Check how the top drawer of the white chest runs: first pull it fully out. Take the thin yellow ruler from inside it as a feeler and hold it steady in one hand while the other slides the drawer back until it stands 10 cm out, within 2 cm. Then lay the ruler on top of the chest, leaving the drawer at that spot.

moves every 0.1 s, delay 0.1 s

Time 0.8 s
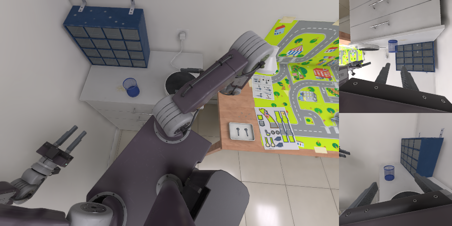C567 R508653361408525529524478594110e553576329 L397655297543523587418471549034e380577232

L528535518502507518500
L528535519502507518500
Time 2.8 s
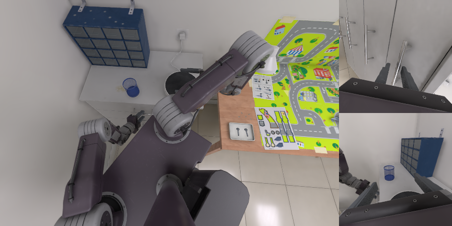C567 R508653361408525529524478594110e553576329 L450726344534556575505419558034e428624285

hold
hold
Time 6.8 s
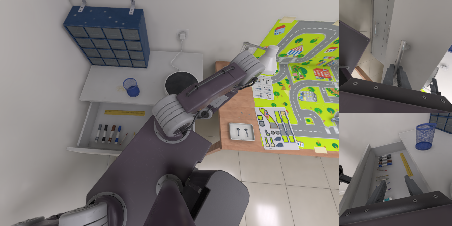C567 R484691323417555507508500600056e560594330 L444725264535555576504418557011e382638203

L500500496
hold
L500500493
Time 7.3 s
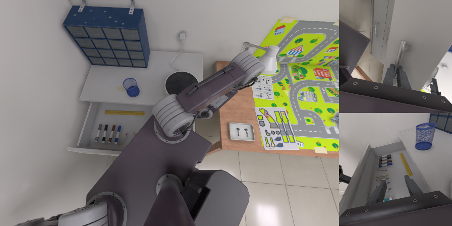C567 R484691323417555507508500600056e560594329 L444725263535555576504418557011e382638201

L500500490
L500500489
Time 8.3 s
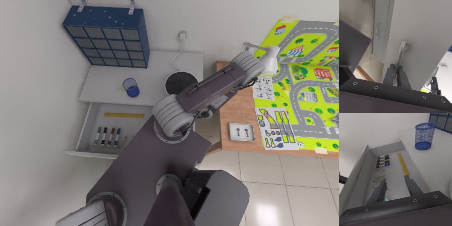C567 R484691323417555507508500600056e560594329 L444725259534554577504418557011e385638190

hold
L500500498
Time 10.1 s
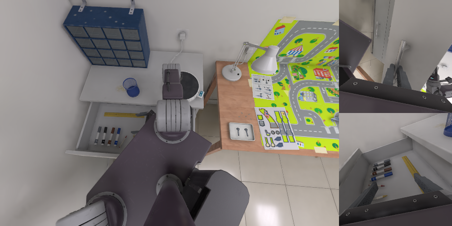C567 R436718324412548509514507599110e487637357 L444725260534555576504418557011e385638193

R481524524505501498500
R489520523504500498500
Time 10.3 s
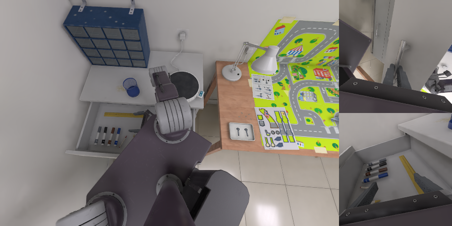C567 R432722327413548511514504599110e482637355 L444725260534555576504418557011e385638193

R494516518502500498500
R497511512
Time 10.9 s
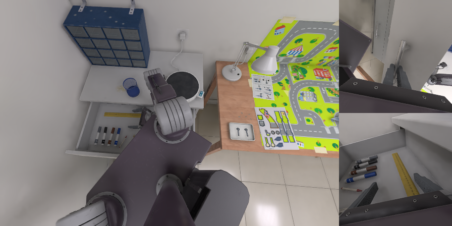C567 R429730336414550512514500599110e478639353 L444725260534555576504418557011e385638193

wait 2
R500498499
hold
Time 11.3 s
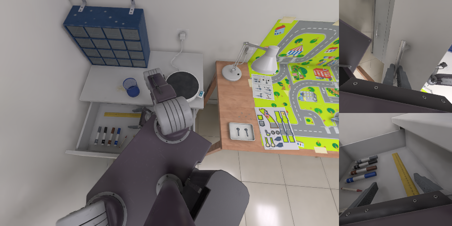C567 R429730336414550512514500599110e478639353 L444725260534555576504418557011e385638193

hold
hold
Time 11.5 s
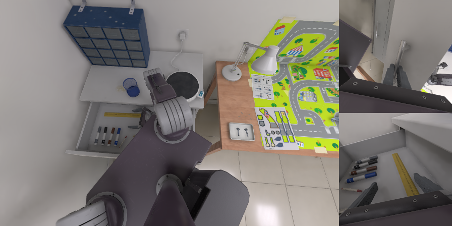C567 R429730335414550512514500599110e478639353 L444725260534555576504418557011e385638193

R501500499
R501502499
R500504499
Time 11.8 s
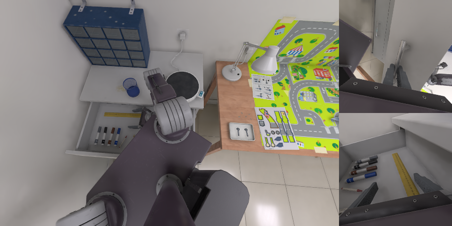C567 R429730335414550512514500599110e478639353 L444725260535555576504418557011e385638193

R500504499
R500504499
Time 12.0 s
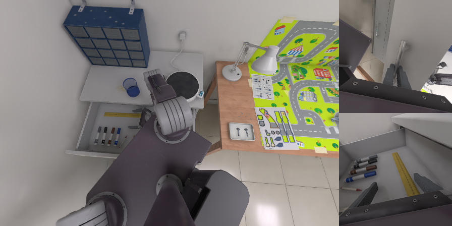C567 R429731335414550512514500599110e478639353 L444725260535555576504418557011e385638193

R501504500
R501504500
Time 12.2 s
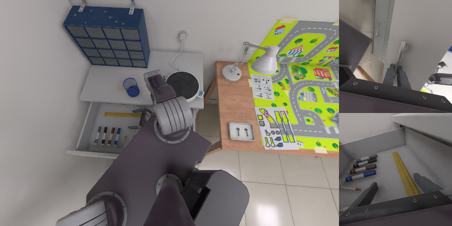C567 R429732335414550512514500599110e478640353 L444725260535555576504418557011e385638193

R500504499
R500499499 L500500499500500500500
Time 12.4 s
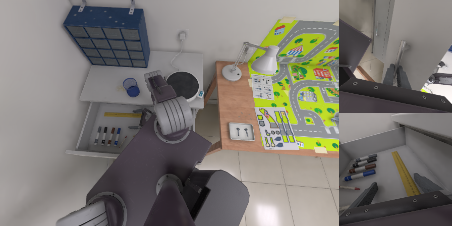C567 R429733336414550512514500599110e478641352 L444725260535555576504418557011e384638193

hold
hold
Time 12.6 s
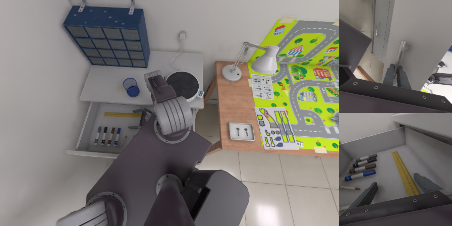C567 R429732335414550512514500599110e478641352 L444725260535555576504418557011e384638193

hold
hold
hold
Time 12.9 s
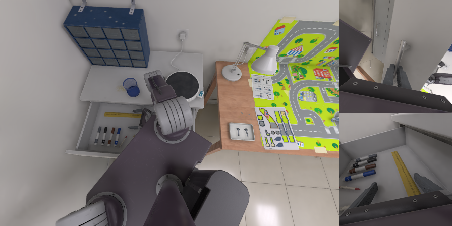C567 R429732335414550512514500599110e478641352 L444725260535555576505418557011e385638193

R500499499500500500460
R500499499500500500460
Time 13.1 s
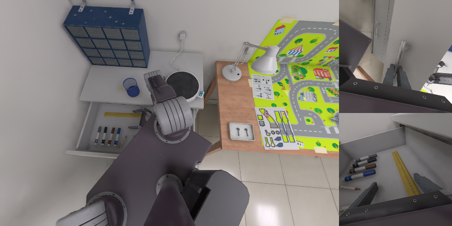C567 R429732335414550512514500599110e478641352 L444725260535555576505418557011e385638193

R501499500500500500460
R501500500500500500460
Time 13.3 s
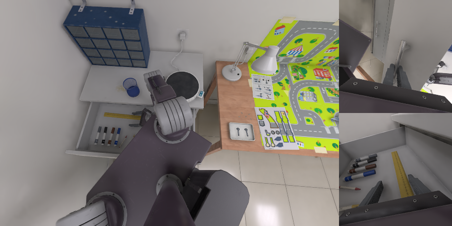C567 R429732335414550512514500599068e478641352 L444725260535555576505418557011e385638193

R500500499500500500460
R500499499500500500462
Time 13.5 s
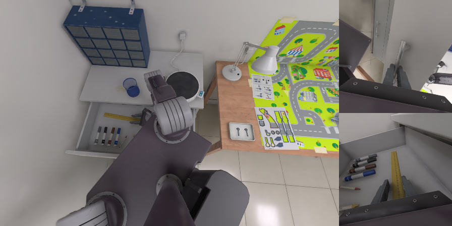C567 R429732336414550512514500599032e478641353 L444725260535555576505418557011e385638193

hold
hold
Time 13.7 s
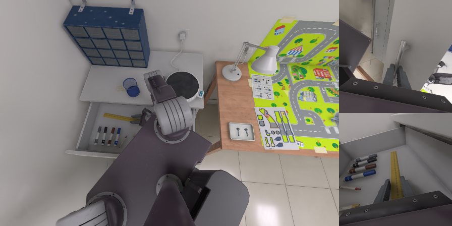C567 R429732335414550512515500599031e478641353 L444725260535555576505418557011e385638193

hold
R500495495
R500490490
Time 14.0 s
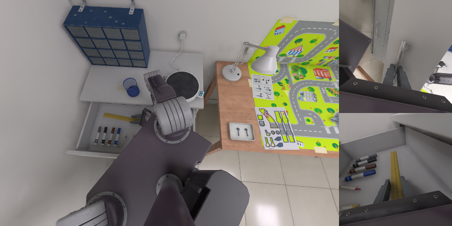C567 R429732335414550512514500599031e478641353 L444725260535555576505418557011e385638193

R501484487
R502478487500499501500
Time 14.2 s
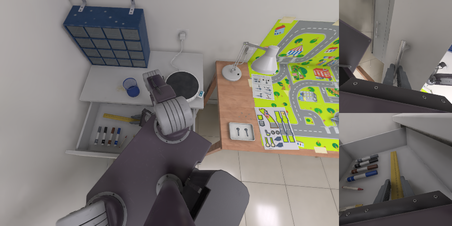C567 R429730333415551512515500599031e475639353 L444725260535555576505418557011e385638193

R505468487500498502500
R508458489500497502500
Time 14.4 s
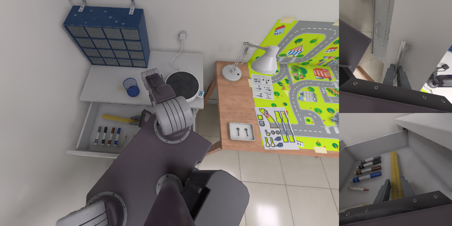C567 R429724330414550512514500599031e476636355 L444725260535554576504418557011e385638193

R510450494499497502500
R511447499499496503500
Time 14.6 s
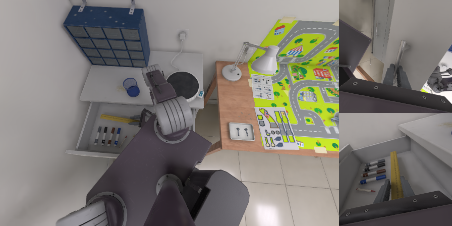C567 R431718328414550511513500599031e477632357 L444725260535554576504418557011e385638193

R512447507499495504500
R513448514499495504500
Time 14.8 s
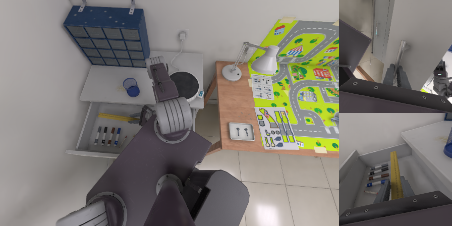C567 R434704328413549507509501600031e488618363 L444725260535554576504418557011e385638193

R514450520499495504500
R515452523499495504500
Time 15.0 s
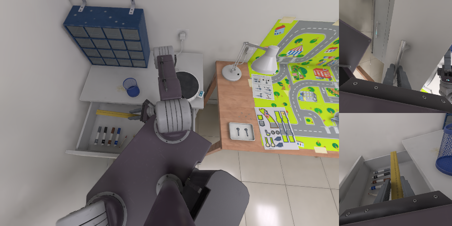C567 R436695331412547505507502600031e493612365 L444725260535554576504418557011e385638193

R516455526499496503500
R515456528500497503500
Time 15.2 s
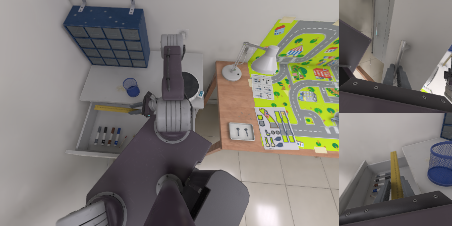C567 R439685336411545502503503600031e501599365 L444725260535554576504418557011e385638193

R514457532501499502500
R514460535
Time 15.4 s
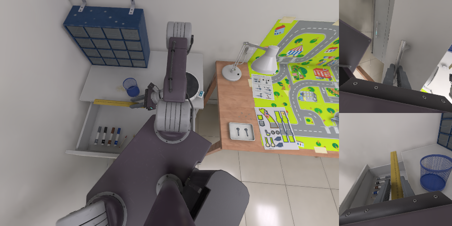C567 R442676341410544499501503600031e506586362 L444725260534555576505418557011e384638193

R513467541501502500500
R511476548502504500500
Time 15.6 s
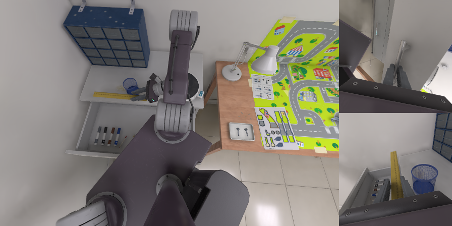C567 R446666351410543500501503600031e508571356 L444725260534555576505418557011e384638193

R508485553502505499500
R506493555501505499500
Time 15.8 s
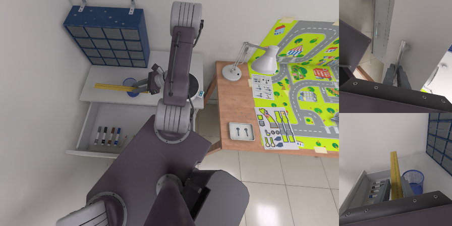C567 R448662359410544502503502600031e508569354 L444725260534555576504418557011e385638193

R505501555501505499500
R504509554501506498500
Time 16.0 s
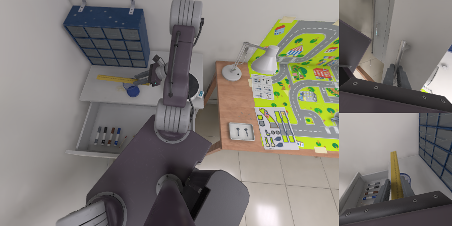C567 R449660373411545505507501600031e508569354 L444725260534555576504418557011e385638193

R502520549501506497500
R500530541501505497500
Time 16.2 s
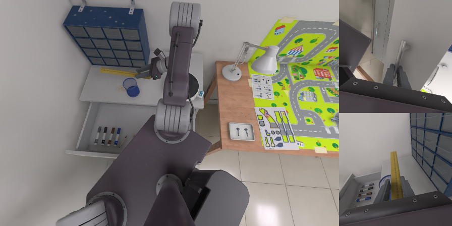C567 R450662381411546508509501600031e507571355 L444725260534555576504418557011e385638193

R499535528501503497500
R499534517501502497500
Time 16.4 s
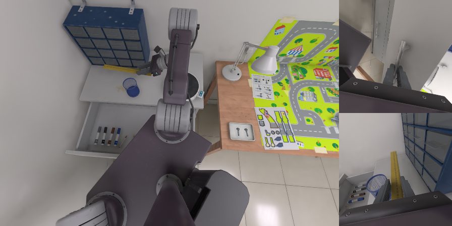C567 R450668390412547510512501599031e507577359 L444725260534555576504418557011e385638192

R498528509501502498500
R498522504500502498500
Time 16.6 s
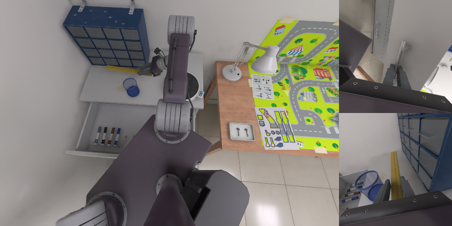C567 R449676394413549511513500599031e506584361 L444725260534555576504418557011e385638192

R499513501
R500504500
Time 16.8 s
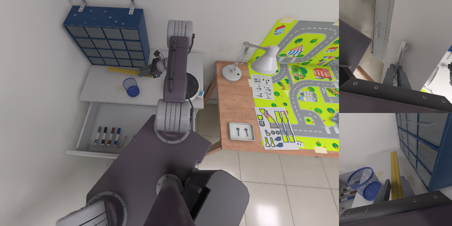C567 R449681396414550512514500599031e505588362 L444725260534555576504418557011e384638193

hold
hold
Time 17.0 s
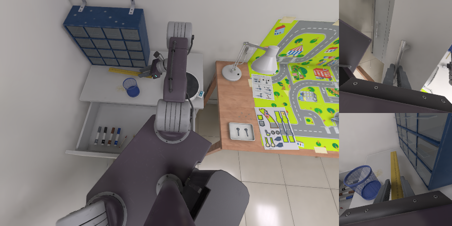C567 R449682396414550513515500599031e505589363 L444725260534555576504418557011e384638193

L500500502
L501500507
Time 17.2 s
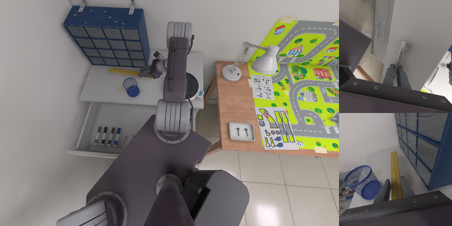C567 R449682396414550513515500599031e505589363 L444725260534555576505418557011e384638193

L501499514
L502499523500501499500
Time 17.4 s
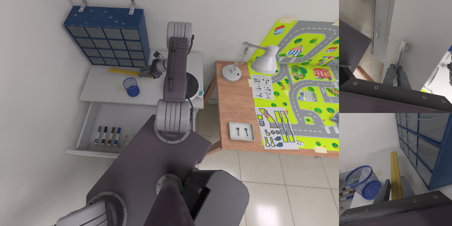C567 R449681397414550513515500599031e505589364 L444725263534555576505418557011e382638200

L503499529
L503499533
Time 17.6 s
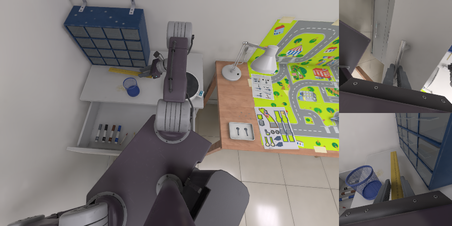C567 R449681397415550513515500599031e505589364 L444725267535555576505418558011e381638206

L503499535
L503500536
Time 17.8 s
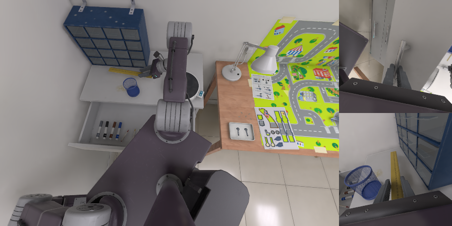C567 R449682396415550513515500599031e505589363 L445725273534556576504419558011e380639222

L503500539
L503500544
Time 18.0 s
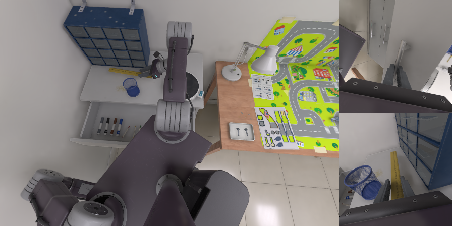C567 R449682396415550513515500599031e505589363 L446725280534556576504419558011e384638241

L503500549
L504500553501501499500
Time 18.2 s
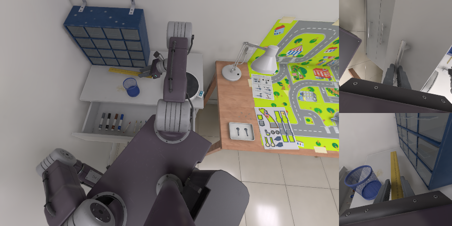C567 R449682396415550513515500599031e505589364 L446725291535556576504419558011e398635265

L504500554
L504500551501501498500
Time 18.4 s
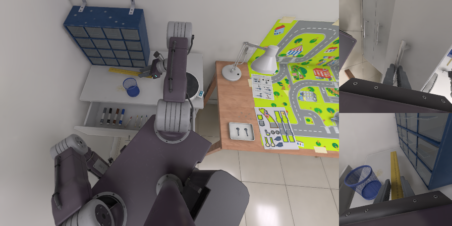C567 R449682396415550513515500599031e505589363 L447725299535555576504418558011e403633271

L503500545
L503500537500501498500
